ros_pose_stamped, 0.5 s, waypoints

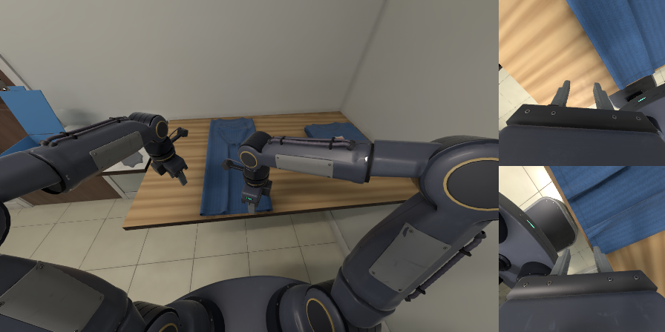R 344 -57 87, 0 0 -100, 91 -41 0, 45. L 460 200 110, 12 -1 -99, -64 -76 -7, 45. Base. Head -6 45. Camera 53 -9 556, 70 -8 -71, -11 -99 0
right_pose: {position: {x: 0.3438, y: -0.0570, z: 0.0871}, orientation: {x: -0.840, y: -0.542, z: 0.001, w: 0.001}}
right_gripper: {position: 0.0446}
left_pose: {position: {x: 0.4601, y: 0.1999, z: 0.1099}, orientation: {x: -0.938, y: 0.343, z: -0.057, w: 0.017}}
left_gripper: {position: 0.0450}
base: {forward: 0.0000, left: 0.0000, turn_left: 0.000}
head: {pan: -0.106, tilt: 0.787}

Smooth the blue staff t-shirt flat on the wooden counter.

right_pose: {position: {x: 0.3773, y: -0.0787, z: 0.0664}, orientation: {x: -0.756, y: -0.654, z: -0.001, w: -0.001}}
left_pose: {position: {x: 0.4159, y: 0.1272, z: 0.0780}, orientation: {x: -0.806, y: 0.591, z: -0.020, w: 0.006}}
base: {forward: -0.0001, left: 0.0000, turn_left: 0.000}
head: {pan: -0.104, tilt: 0.786}
